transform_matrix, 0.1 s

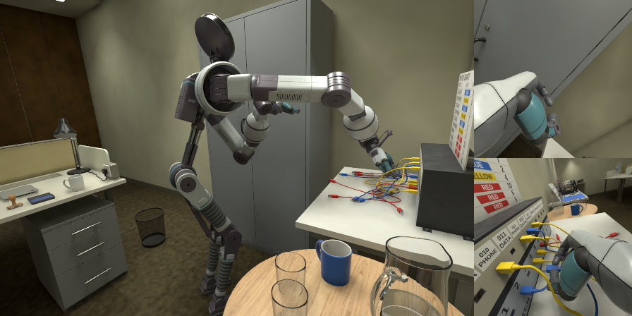R 745 -591 851, 26 -65 -72, -93 -37 0, 1, tips 24 43 133, 27 72 135, 9 55 78. L 534 -140 1159, 85 -40 -34, -42 -91 0, 7, tips 24 -39 133, 27 -78 135, 9 -54 93. Base. Camera -336 -1244 1251, 38 89 -24, 91 -40 -7
right matrix: 0.270 -0.927 0.259 0.745 -0.664 -0.374 -0.648 -0.591 0.697 0.003 -0.717 0.851; gripper: 0.001; thumb: 0.024 0.043 0.133; index: 0.027 0.072 0.135; middle: 0.009 0.055 0.078
left matrix: 0.306 -0.421 0.854 0.534 -0.139 -0.907 -0.398 -0.140 0.942 0.003 -0.336 1.159; gripper: 0.007; thumb: 0.024 -0.039 0.133; index: 0.027 -0.078 0.135; middle: 0.009 -0.054 0.093
base: 0.000 0.000 0.000

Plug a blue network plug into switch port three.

right matrix: 0.270 -0.924 0.272 0.764 -0.658 -0.383 -0.648 -0.610 0.703 -0.004 -0.711 0.844; gripper: 0.000; thumb: 0.027 0.062 0.123; index: 0.031 0.055 0.125
left matrix: 0.305 -0.422 0.854 0.533 -0.138 -0.907 -0.398 -0.140 0.942 0.004 -0.335 1.159
